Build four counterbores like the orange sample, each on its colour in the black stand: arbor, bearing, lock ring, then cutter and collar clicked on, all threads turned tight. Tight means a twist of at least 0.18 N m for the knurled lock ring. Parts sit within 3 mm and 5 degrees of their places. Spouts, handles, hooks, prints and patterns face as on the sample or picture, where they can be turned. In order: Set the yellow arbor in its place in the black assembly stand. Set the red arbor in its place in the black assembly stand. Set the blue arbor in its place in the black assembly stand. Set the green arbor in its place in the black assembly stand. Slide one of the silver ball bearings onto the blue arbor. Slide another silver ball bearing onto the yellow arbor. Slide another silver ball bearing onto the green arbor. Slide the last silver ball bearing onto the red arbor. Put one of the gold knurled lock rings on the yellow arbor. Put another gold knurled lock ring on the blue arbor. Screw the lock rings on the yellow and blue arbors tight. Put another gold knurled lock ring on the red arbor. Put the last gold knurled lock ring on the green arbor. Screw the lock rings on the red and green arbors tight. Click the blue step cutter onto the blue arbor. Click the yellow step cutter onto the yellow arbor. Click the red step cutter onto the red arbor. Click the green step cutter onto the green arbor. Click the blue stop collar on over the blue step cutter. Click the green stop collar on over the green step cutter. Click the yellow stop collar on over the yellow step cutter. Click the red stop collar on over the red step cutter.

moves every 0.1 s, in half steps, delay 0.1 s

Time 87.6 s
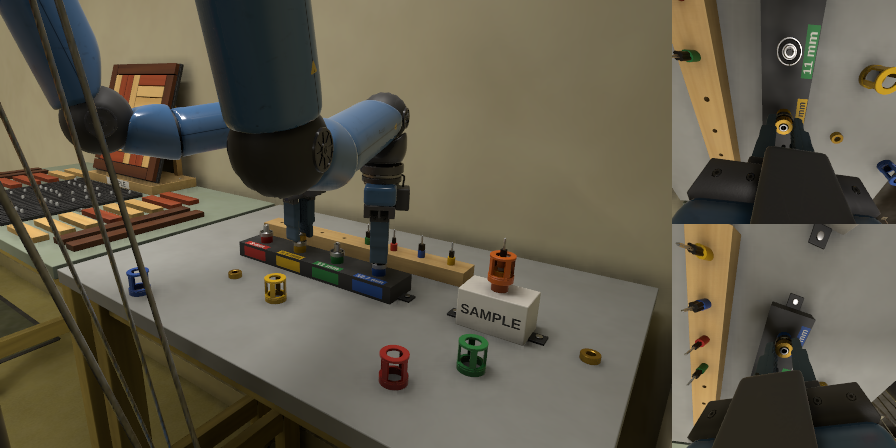C517 R515572439500600500474500403023e482514366 L480572467500600500422500437023e411513428

R500500500500608500500 L499500502500608500500
R501500498500608500500 L499500502500608500500
R501502498500608500500 L500502500500608500500
R501502498500610500500 L500502500500608500500
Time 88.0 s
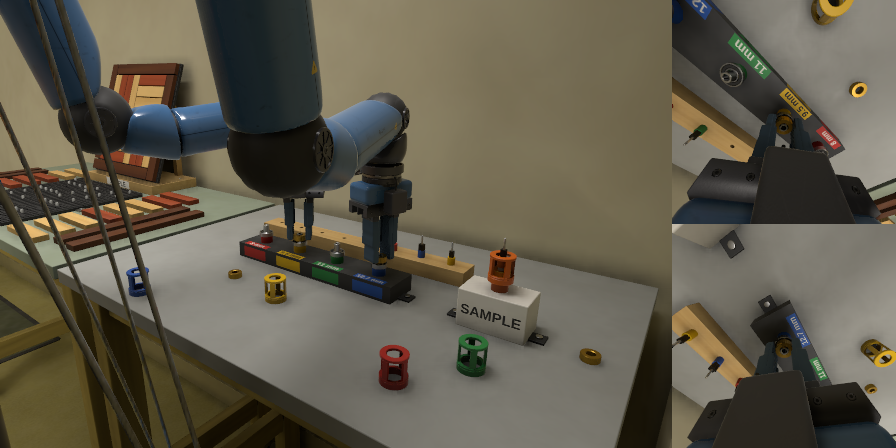C517 R515572439500600500411500454023e482514366 L480572467500600500401500515023e411513428

R501502498500602500500 L500502500500600500500
R500500500500562500500 L500502500500562500500
R500500500500520500500 L500500500500522500500
hold
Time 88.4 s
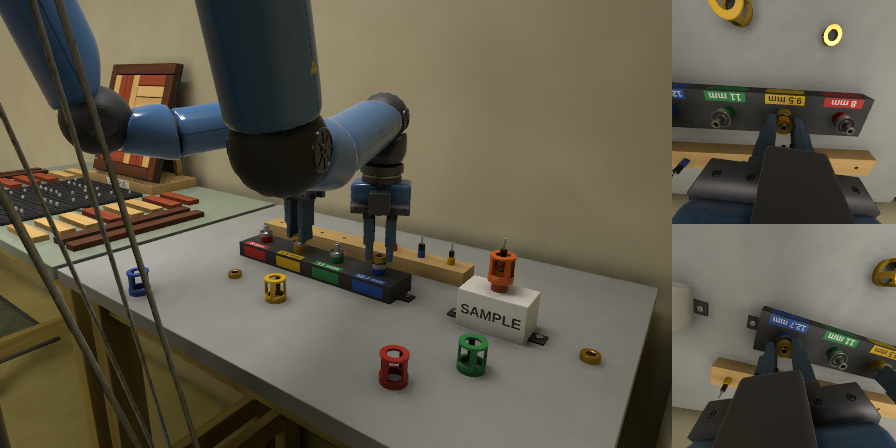C517 R515572439500600500402500521023e482514366 L480572467500600500432500574023e410513428

hold
R500500500500500500510 L500500500500498500510
hold
L500500500500500500500
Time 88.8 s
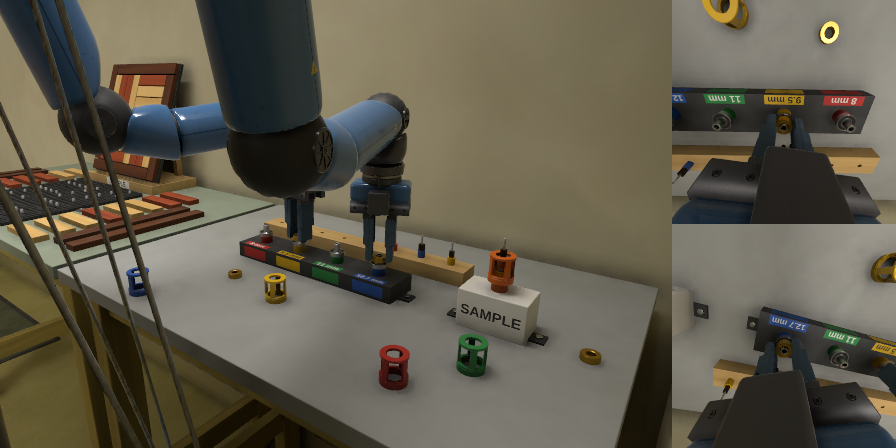C517 R515572439500600500402500522023e482514366 L480572467500600500434500575023e410513428

hold
hold
R500500500 L500500500
R500500500500492500500 L500500500500492500500
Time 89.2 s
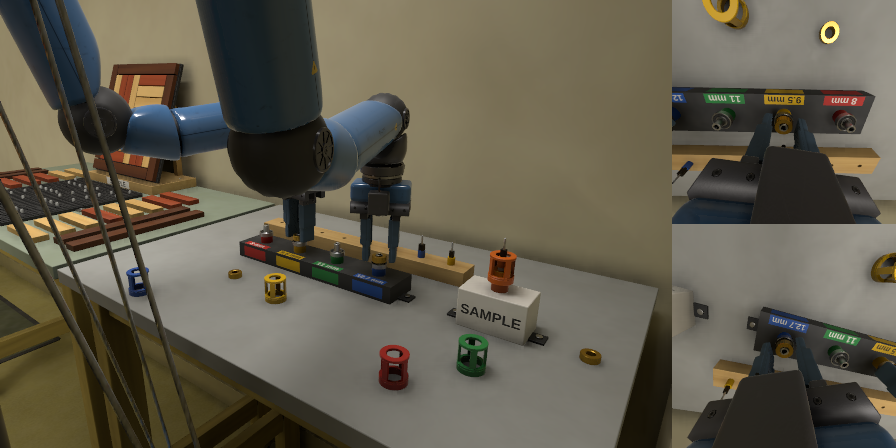C517 R515572439500600500402500522033e482514366 L480572467500600500434500575033e410513428

R501500498500454500500 L500500500500454500500
R500498500500412500500 L500500500500414500500
R500498500500394500500 L500498500500394500500
R500500500500392500500 L500498500500392500500
